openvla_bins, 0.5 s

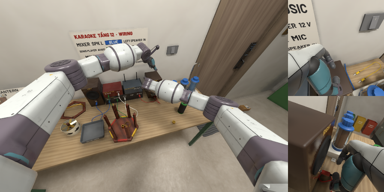R 126 -10 937, -6 50 86, 97 -16 16, 15, tips 24 33 133, 26 83 135, 9 54 92. L 98 -239 859, 52 62 59, 23 57 -79, 15, tips 24 -34 133, 26 -83 135, 9 -54 93. Base. Head 0 45. Camera 743, 0 -71 -71

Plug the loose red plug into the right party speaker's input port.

128 131 128 128 128 128 31 128 128 128 128 128 128 128 128 128 128 130 130 127 126 130 33 128 128 128 128 128 128 128 128 128 128 128 128 128 128
